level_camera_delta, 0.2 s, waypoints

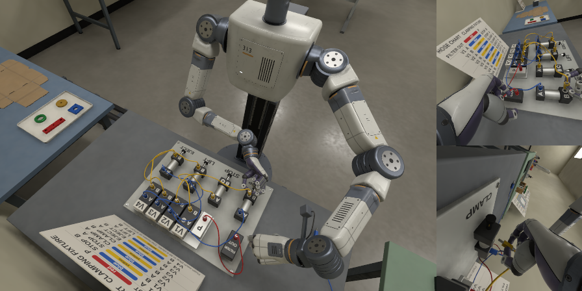R 148 814 338, -46 28 -84, 88 1 -48, 3, tips 20 33 107, 18 57 108, 7 45 63, -10 44 56, -22 42 51. L 158 747 165, 0 94 34, 100 0 2, 21, tips 15 -22 124, 15 -72 126, 6 -44 74, -10 -40 67, -22 -39 60. Base. Camera 897, 3 82 57, 100 -3 0

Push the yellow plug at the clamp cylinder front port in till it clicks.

R500502501503500509497t501511495i502491495m500500500r500500500l501500499 L500500500500500500499t500501500i500500500m500500500r500500500l501500499 B500500500
